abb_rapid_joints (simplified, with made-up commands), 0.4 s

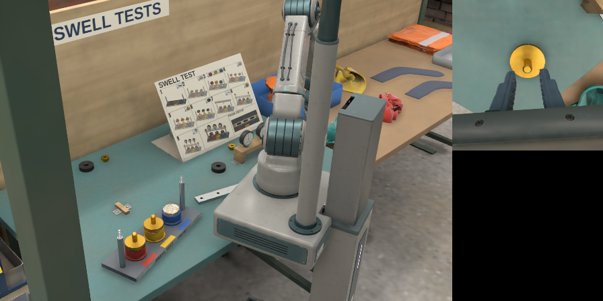R joints 71 37 -13 119 18 26 -126, 123 -429 907, 0 1 -100, 48 -88 -1, 30. Torso joints 601. Base. Camera -439 1325 1967, 39 -76 -53, -88 -47 2
MoveAbsJ [71.0,37.1,-12.9,119.2,18.1,25.9,-126.4], v10, fine, tool0;
g_MoveTo 30.1;
Set_torso [600.6];
Set_base [0.0,0.0,0.0];

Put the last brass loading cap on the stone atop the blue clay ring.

MoveAbsJ [71.3,38.0,-12.3,119.3,18.4,24.6,-126.5], v20, fine, tool0;
